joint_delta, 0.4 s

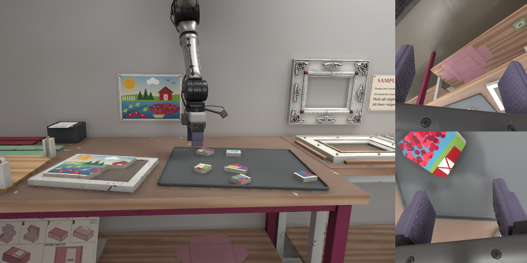R joints -60 45 -27 105 -9 -36 90, -101 -347 61, 0 0 -100, 52 85 0, 65. L joints 48 -2 -61 69 40 -96 56, 525 -64 276, 0 0 -100, 0 -100 0, 94. Torso joints 679. Base. Camera 530 309 292, -68 -70 -21, -71 70 1

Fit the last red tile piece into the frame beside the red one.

R518518408462379511374500 L501500500501500499500500 T499 B500500500
